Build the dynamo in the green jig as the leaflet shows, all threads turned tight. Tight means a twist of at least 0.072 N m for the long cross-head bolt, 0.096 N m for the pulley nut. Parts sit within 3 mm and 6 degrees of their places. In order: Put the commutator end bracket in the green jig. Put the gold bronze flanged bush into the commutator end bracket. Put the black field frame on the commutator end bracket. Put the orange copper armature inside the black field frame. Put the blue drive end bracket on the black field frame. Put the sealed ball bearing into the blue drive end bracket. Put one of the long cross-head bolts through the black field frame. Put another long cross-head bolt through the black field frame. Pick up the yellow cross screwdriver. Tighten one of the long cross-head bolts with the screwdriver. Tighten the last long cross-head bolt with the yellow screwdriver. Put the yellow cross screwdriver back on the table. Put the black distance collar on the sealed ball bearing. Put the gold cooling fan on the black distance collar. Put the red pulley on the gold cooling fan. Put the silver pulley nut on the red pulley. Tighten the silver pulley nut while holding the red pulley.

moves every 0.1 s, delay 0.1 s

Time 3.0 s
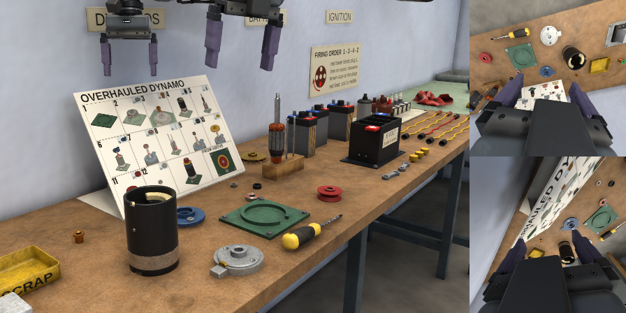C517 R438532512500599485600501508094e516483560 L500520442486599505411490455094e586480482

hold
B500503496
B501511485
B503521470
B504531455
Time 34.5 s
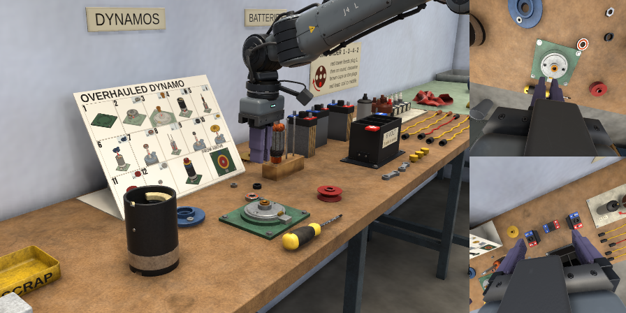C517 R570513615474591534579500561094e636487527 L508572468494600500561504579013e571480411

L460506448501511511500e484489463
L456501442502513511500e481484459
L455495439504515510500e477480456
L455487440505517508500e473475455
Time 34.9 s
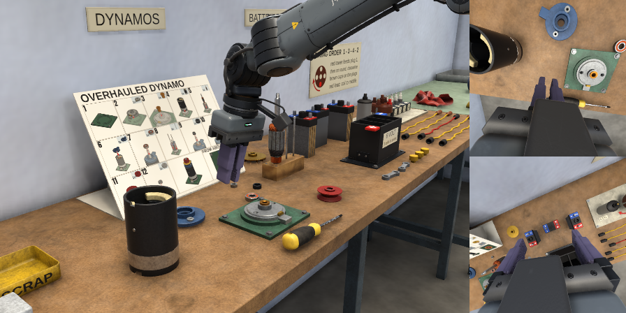C517 R570513615474591534579500561094e636487527 L490573443478597506574513566013e563474393

L459479444505518505500e471472457
L464473451506517503500e470469461
L471469459507516500500e469467466
L476465467507516498500e469467471
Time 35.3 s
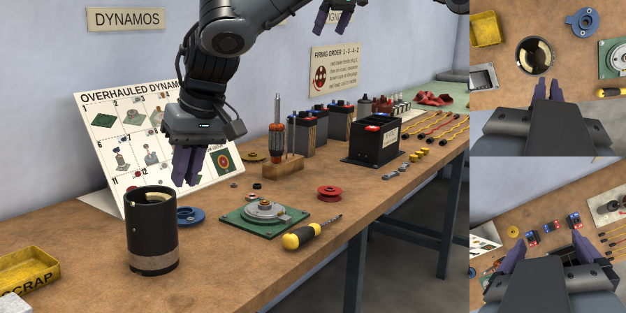C517 R570513615474591533579500561094e636487527 L475563423476595519587513548013e553464379

L481463474506514497500e471469477
L487466481506511495500e475473483
L492471487505509495500e478477488
L494477492503507496500
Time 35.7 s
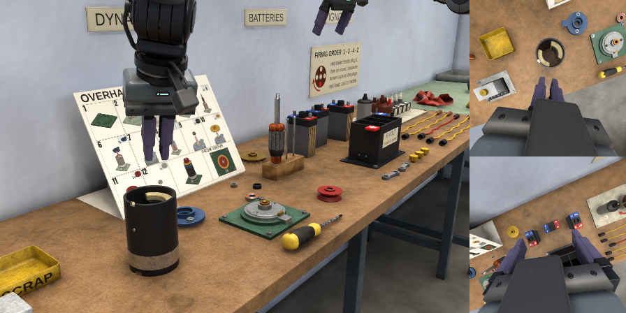C517 R570513615474591534579500561094e636487527 L468546412487594532596503529013e539448367

L497486495502504497500
L499494498
hold
L500500501
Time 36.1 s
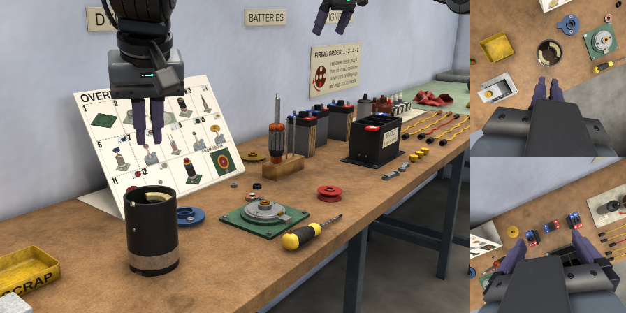C517 R570513615474591534579500561094e636487527 L467542410491593535597500526013e537445366

hold
L500500500500501500540
L500507500500501500540
L500517500500500500540
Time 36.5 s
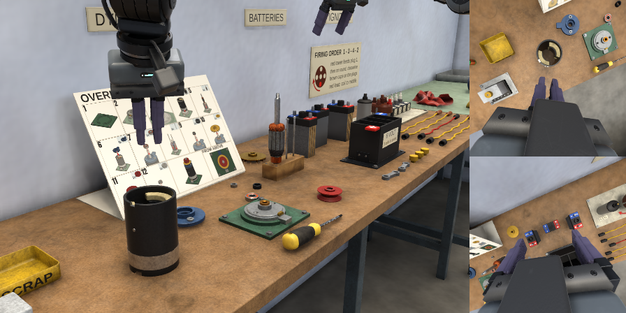C517 R570513614474591534579500561094e636487527 L467544410491593535597500525013e536446366

L500527500500499500540
L500535500500500500540
L500534500500500500540
L500526500500500500540
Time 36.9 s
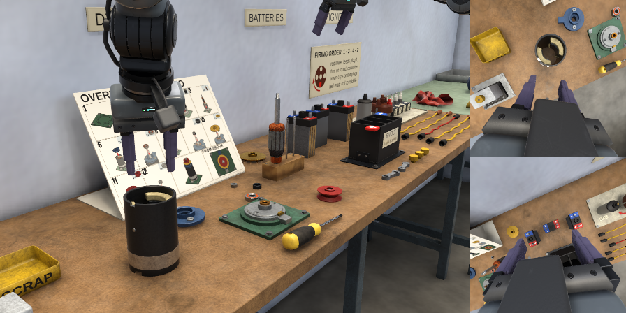C517 R570513615474591534579500561094e636487527 L467556410491593535597500525053e534450370

L500516500500500500534
R500500500 L500509500
L500505500
hold
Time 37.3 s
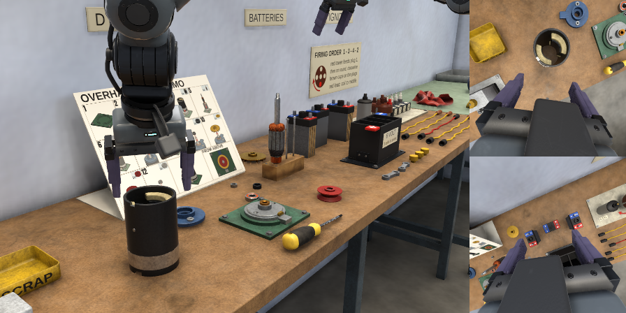C517 R570513615474591534579500561094e636487527 L467562410491593535597500525094e532454373

hold
L500501501
L499510505
L497520510
L496526515
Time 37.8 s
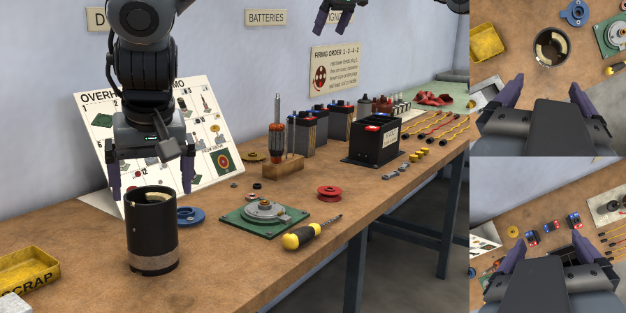C517 R570513615474591534579500561094e636487527 L467566412491593535597499526094e530457376

L495528518
L495522519
L495512520499500501500
L495506520
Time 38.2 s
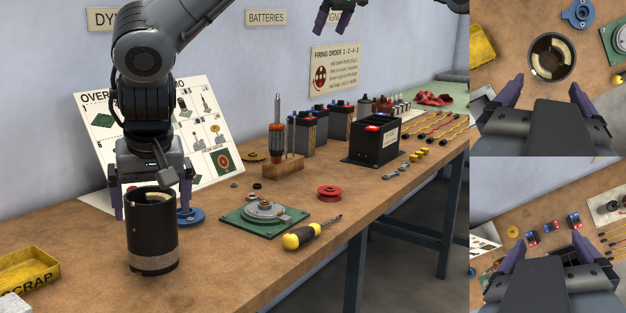C517 R570513615474591534579500561094e636487527 L464576420491593535597500525094e526463385

L495503520
L495501519
L496501517500500500460
L497502514500500500460
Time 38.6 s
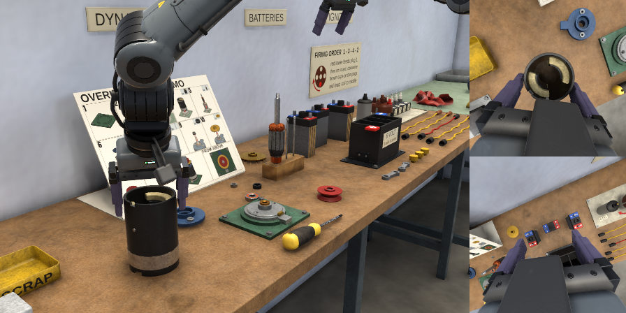C517 R570513615474591534579500561094e636487527 L462577427491593534597500526094e525465388

L498501508500500500460
L499500504
hold
L499501501501500500490
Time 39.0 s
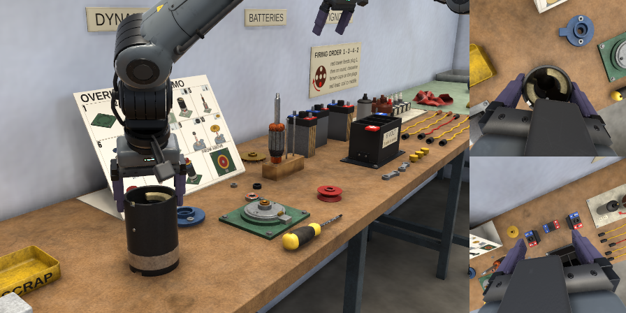C517 R570513615474591534579500561094e636487527 L461577431491594534597500526088e524466390

L500501501501500500490
L500501501500500500490
hold
hold
